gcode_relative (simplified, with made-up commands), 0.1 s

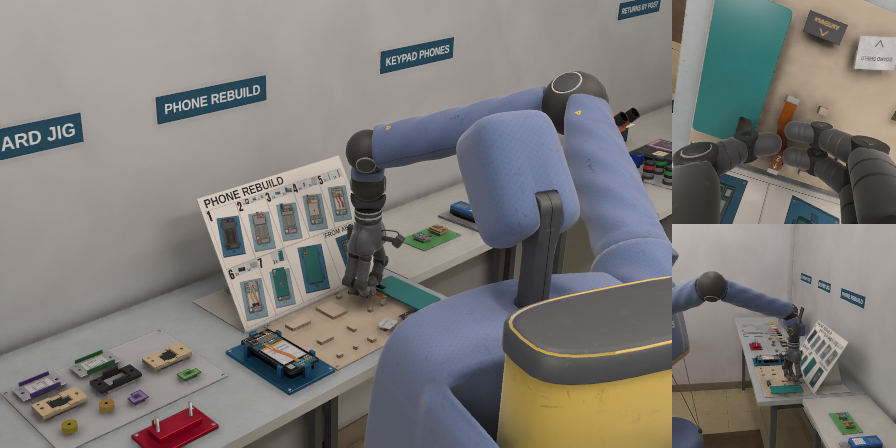R 877 -157 23, 2 -3 -100, -61 79 -4, 1, tips 0 -14 159, 15 10 160, -15 10 160. Base. Camera -699 555 935, 85 -34 -40, -37 -93 1

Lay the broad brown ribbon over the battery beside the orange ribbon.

G91 G1 X-7.9 Y11.2 Z12.4 A0.0 B0.0 C0.0 S0.0
